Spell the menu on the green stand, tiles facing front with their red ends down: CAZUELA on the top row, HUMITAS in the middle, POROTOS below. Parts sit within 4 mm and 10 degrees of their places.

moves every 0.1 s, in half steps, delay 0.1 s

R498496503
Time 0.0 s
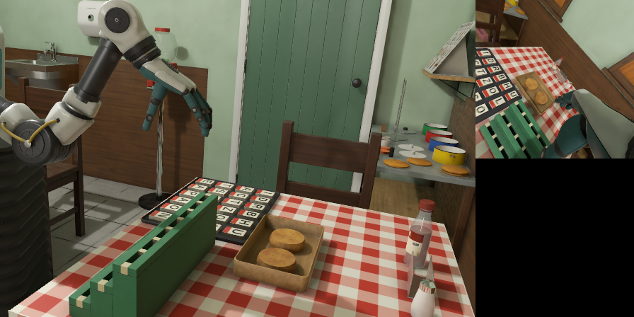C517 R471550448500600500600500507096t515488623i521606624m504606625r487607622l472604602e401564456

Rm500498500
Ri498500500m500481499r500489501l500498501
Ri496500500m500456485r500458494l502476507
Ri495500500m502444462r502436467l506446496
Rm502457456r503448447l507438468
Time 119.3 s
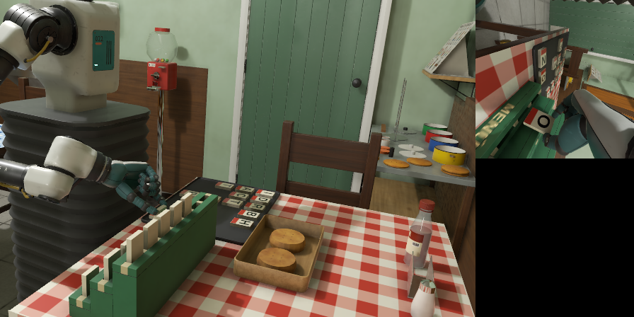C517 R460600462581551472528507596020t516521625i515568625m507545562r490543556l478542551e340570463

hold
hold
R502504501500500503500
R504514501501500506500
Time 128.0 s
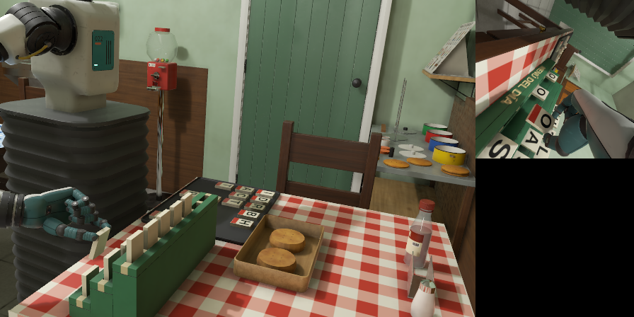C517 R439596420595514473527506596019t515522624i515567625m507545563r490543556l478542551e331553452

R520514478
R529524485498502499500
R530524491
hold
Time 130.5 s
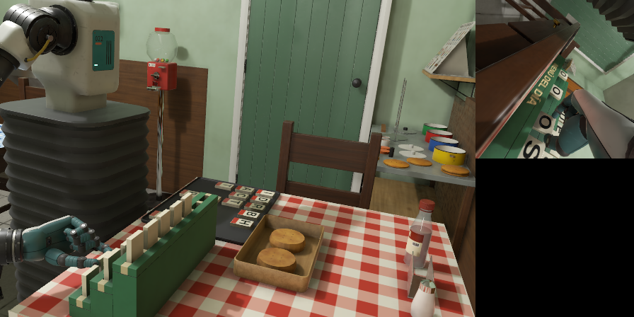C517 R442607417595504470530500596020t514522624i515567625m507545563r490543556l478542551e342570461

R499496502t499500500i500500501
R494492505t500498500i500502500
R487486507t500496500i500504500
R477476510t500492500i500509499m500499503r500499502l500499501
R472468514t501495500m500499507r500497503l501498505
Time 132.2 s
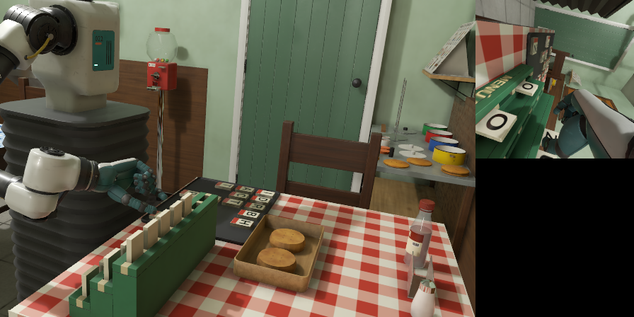C517 R465589450588546490515492599030t515516624i515578625m506543574r490540566l479539560e349568455

R579472574510496533500
R592474574512498537500
R602480567509502540500
R607488561510502543500
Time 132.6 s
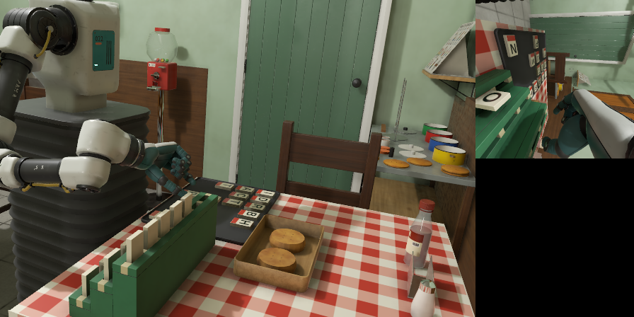C517 R481585464576565495516489598030t515516624i515578625m506543574r490540566l479539560e374578462

R602500554508504542500
R594512552508504542500
R579530554505504542500
R570542557505504542500
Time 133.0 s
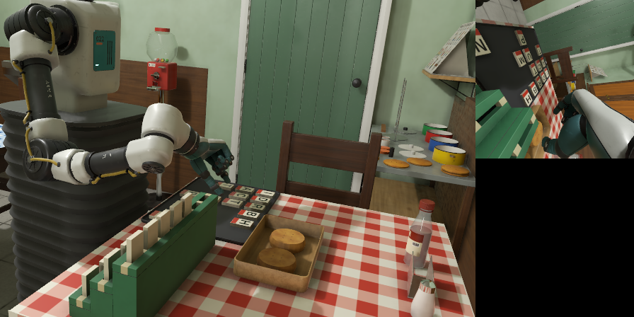C517 R499589474554584497521490597030t515516624i515578625m506543574r490540566l479539560e404578473

R562552561505506542500
R557558564505506542500
R552564566505506542500
R548568565505506539500
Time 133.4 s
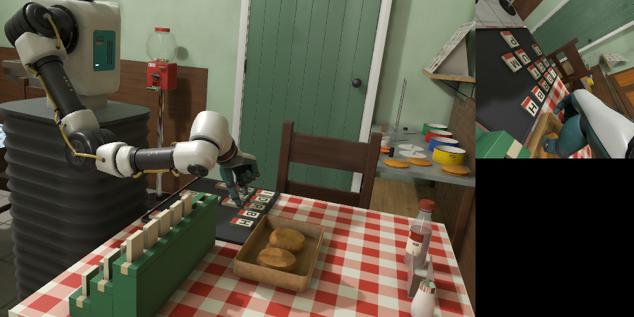C517 R510601486528596499527493596030t515516624i515578625m506543574r490540566l479539560e421573483

R537566559503506532500
R528564549502504527500
R515558532501502516500
R505548516499502507500
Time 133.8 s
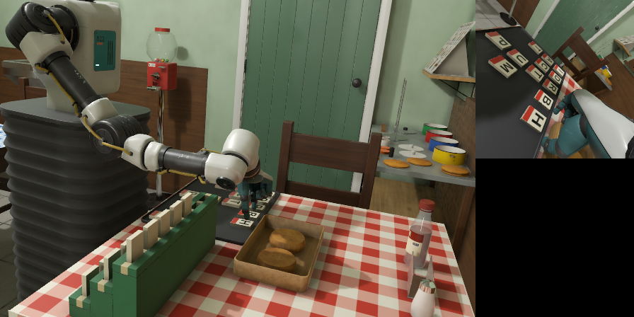C517 R515614496509600500531497595030t515516624i515578625m506543574r490540566l479539560e431565487

R498530506
hold
R500498503
hold
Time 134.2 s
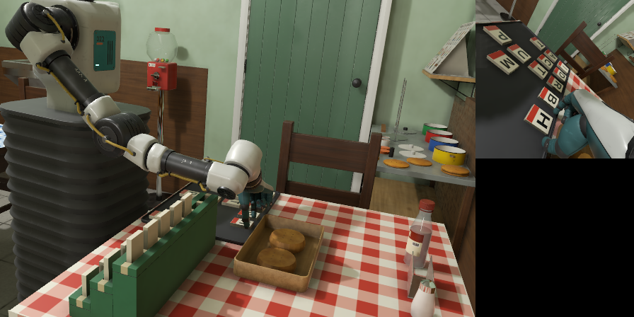C517 R515619496508600500532498595030t515516624i515578625m506543574r490540566l479539560e432565487

hold
R499508504t500505500i500495500
R499520507
R499518507500498500500i500495500
Rt500504500i500495500
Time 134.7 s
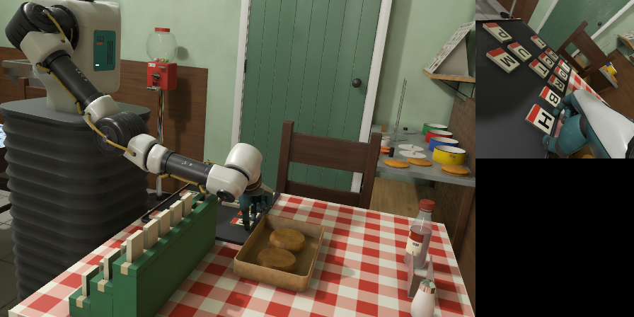C517 R516622497508600500531497595024t515520624i515574625m506543574r490540566l479539560e432565487

Ri500495500
Rt500504500i500495500
Rt500504500i500495500
Rt499500500i500499500
Rt500506499i500493499m500500499r500500499l500500499
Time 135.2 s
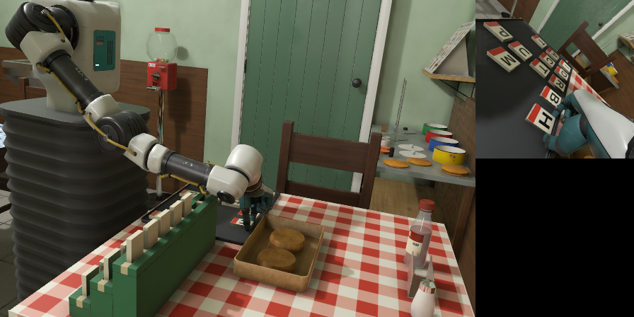C517 R516622497508600500531498595021t515521625i515570626m506543574r490540566l479539560e432564487

Rt501513497i502487496m500500497r500500497l501500497
Rt501518496i502483495
R499488502m500500497r500500497
R500468500t502519496i502484496m500500497r500500497l501501497
R497442490498500493500m500500497
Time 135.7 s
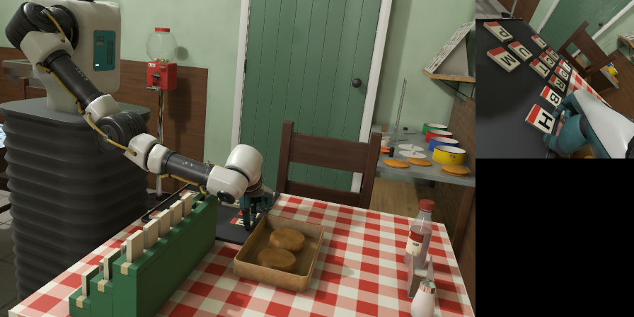C517 R516621497508600500531498595019t515522624i515567625m506543571r490540563l479539557e432565487

R491422475495500486500m500500497r500500497
R484412462493500479500i502483495m500500497r500500497l500500498
R478402453492500474500
R470400447492502471500m500500497r500501497l500500498
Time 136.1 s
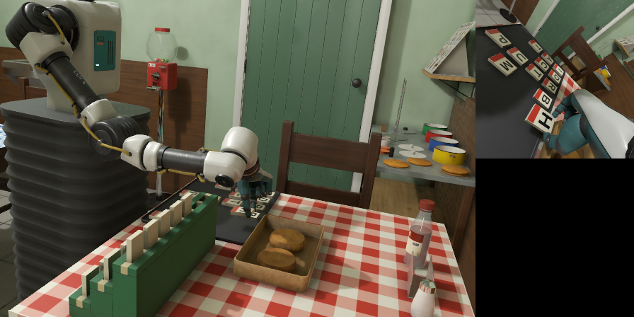C517 R514606491518598497531498595018t515523624i515568625m506543567r490540559l479540554e426570486

R466400446491502470500
R459404445489502469500
R453412446488502470500m500501498r499501499l500501499
R445422444486502472500
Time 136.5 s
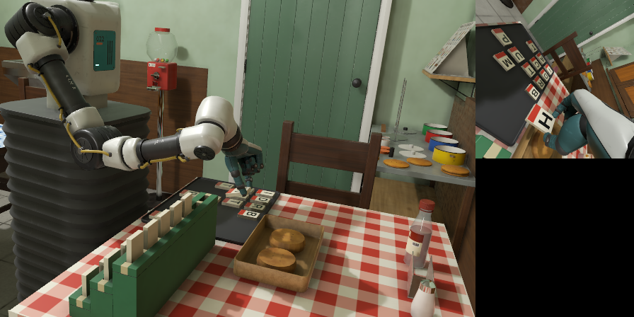C517 R508587480538592490531497595018t515523624i515568625m506543564r490541557l479540552e416574478

R434432441486502472500
R425438440486502472500r500502499l500501499
R424444441485502473500
R431450446486500476500
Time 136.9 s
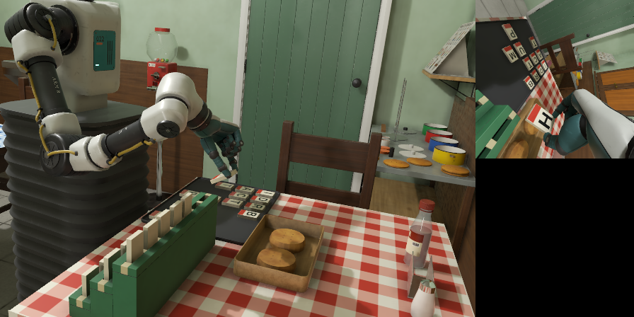C517 R496574468555582482532499595019t515523624i515568625m506544563r490542556l478541551e400575465

R443458456486500482500
R461470472491500488500
R481484488495502494500
R494494498
